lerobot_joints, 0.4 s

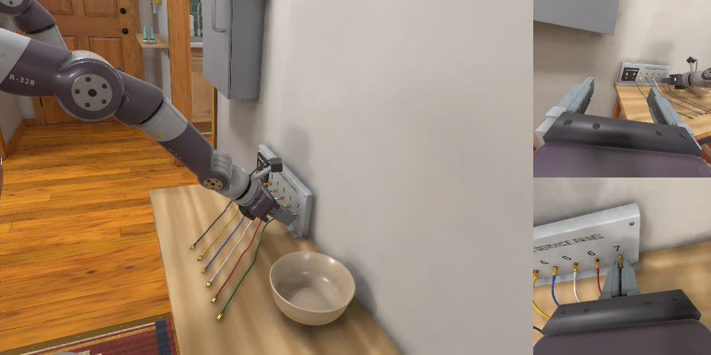R joints -1 42 57 40 39 -11 148, 696 -200 42, 76 -10 -64, -14 -99 -1, 7. L joints 21 -1 76 85 -53 -67 -162, 520 193 186, 88 -44 -18, -44 -90 4, 94. Torso joints 697. Base. Camera 280 -774 499, 47 76 -45, 87 -49 7
{"right_j1.pos": -1.4, "right_j2.pos": 41.8, "right_j3.pos": 56.9, "right_j4.pos": 39.6, "right_j5.pos": 39.4, "right_j6.pos": -10.9, "right_j7.pos": 147.8, "right_grip.pos": 8, "left_j1.pos": 21.4, "left_j2.pos": -1.4, "left_j3.pos": 76.4, "left_j4.pos": 85.5, "left_j5.pos": -52.6, "left_j6.pos": -67.2, "left_j7.pos": -162.2, "left_grip.pos": 100, "t1.pos": 696.7, "forward.pos": 0.0, "left.pos": 0.0, "turn_left.pos": 0.0}

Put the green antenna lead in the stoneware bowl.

{"right_j1.pos": -1.5, "right_j2.pos": 38.3, "right_j3.pos": 61.0, "right_j4.pos": 39.6, "right_j5.pos": 37.9, "right_j6.pos": -11.4, "right_j7.pos": 149.4, "right_grip.pos": 0, "left_j1.pos": 21.4, "left_j2.pos": -1.5, "left_j3.pos": 76.4, "left_j4.pos": 85.6, "left_j5.pos": -52.6, "left_j6.pos": -67.2, "left_j7.pos": -162.3, "left_grip.pos": 100, "t1.pos": 696.7, "forward.pos": 0.0, "left.pos": -0.1, "turn_left.pos": 0.0}
